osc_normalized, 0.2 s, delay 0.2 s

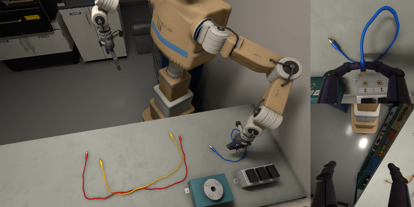R 409 -29 330, 0 0 -100, 0 100 0, 126, tips 0 -74 146, 0 74 147. L 69 647 71, 3 6 -100, -92 39 0, 7, tips 0 13 128, 0 -10 129. Base. Camera 561 694 941, -27 -49 -83, -86 52 -3

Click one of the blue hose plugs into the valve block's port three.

[0.000, 0.000, 0.000, 0.000, 0.000, 0.000, -1.00, 0.000, 0.000, 0.000, 0.000, 0.000, 0.000, 0.052, 0.136, -0.095, -0.013, 0.011, 0.014, 1.00, 0.000, 0.000, 0.000, 0.000, 0.000, 0.000, 0.000, 0.000, 0.000]
